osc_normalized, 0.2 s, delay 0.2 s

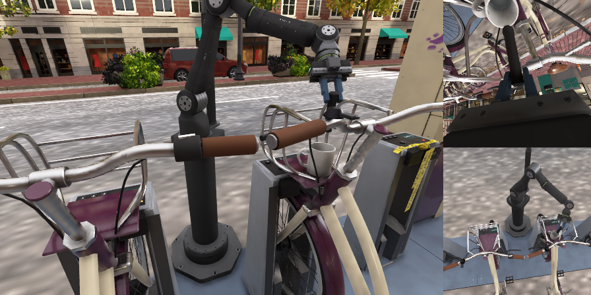R 159 596 303, 64 24 -73, -33 95 2, 25. Camera 871 581 431, -82 -41 -40, -44 90 -3

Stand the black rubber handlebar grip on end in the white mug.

[-0.002, 0.000, -0.010, 0.000, 0.000, 0.000, 0.62]
